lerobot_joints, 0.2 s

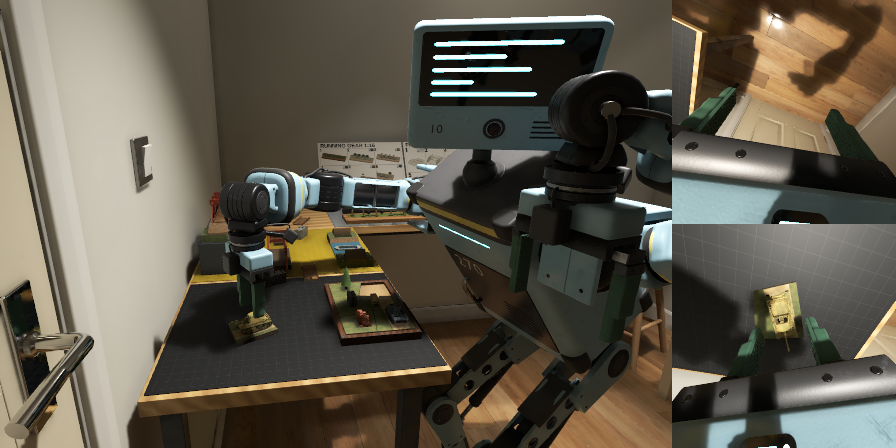R joints 133 6 -88 54 94 -96 33, 644 -45 65, 0 1 -100, -26 96 1, 51. L joints 36 116 30 114 126 -104 36, 368 394 230, 0 0 -100, 0 100 0, 110. Torso joints 257. Base. Camera 753 689 442, -35 -89 -28, -93 36 0
{"right_j1.pos": 133.4, "right_j2.pos": 5.9, "right_j3.pos": -87.6, "right_j4.pos": 54.2, "right_j5.pos": 94.4, "right_j6.pos": -96.4, "right_j7.pos": 33.4, "right_grip.pos": 47, "left_j1.pos": 36.0, "left_j2.pos": 115.5, "left_j3.pos": 30.2, "left_j4.pos": 114.1, "left_j5.pos": 126.5, "left_j6.pos": -103.7, "left_j7.pos": 35.7, "left_grip.pos": 100, "t1.pos": 256.9, "forward.pos": 0.0, "left.pos": 0.0, "turn_left.pos": 0.0}

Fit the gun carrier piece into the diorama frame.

{"right_j1.pos": 131.1, "right_j2.pos": 7.1, "right_j3.pos": -87.9, "right_j4.pos": 56.4, "right_j5.pos": 92.9, "right_j6.pos": -94.0, "right_j7.pos": 35.1, "right_grip.pos": 47, "left_j1.pos": 36.0, "left_j2.pos": 115.5, "left_j3.pos": 30.2, "left_j4.pos": 114.1, "left_j5.pos": 126.5, "left_j6.pos": -103.7, "left_j7.pos": 35.7, "left_grip.pos": 100, "t1.pos": 256.8, "forward.pos": 0.0, "left.pos": 0.0, "turn_left.pos": 0.0}
